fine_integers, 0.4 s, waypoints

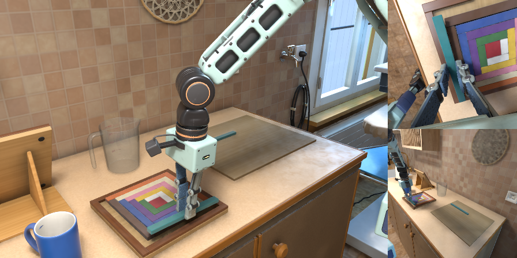R 448 322 65, 10 1 -100, 98 -17 9, 17. Base. Camera 38 783 513, 59 -71 -39, -77 -64 -1
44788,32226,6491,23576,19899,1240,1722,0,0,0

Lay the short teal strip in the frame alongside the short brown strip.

44954,32171,5424,23527,19857,1340,1252,1,2,0
